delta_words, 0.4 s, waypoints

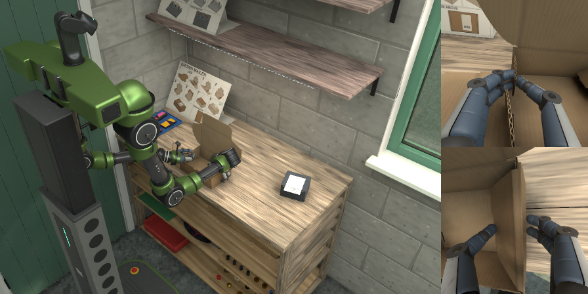R -6 1379 1500, 1 96 27, 75 17 -63, 49, tips 0 -39 145, 12 28 147, -12 28 147. L -149 1365 1646, 66 38 64, 70 -2 -71, 0, tips 0 7 144, 12 -7 144, -12 -7 146. Camera 2274, 0 62 78, 100 0 0

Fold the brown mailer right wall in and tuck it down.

R right 6 down 5 near 4 tipaway 0 close 22t500509500i500495499m500495499 L down 9 tipleft 1t500471481i500524488m500524486
